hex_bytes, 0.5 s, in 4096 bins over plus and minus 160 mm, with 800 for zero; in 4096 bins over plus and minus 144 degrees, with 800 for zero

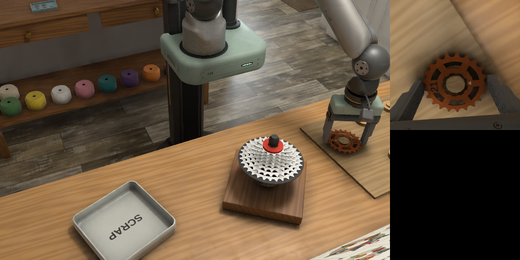R 380 681 737, 0 100 0, -100 0 7, 86. Base. Camera 711, 0 66 75, 100 0 0

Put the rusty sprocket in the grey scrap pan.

8037FE3678008008004FF800800800
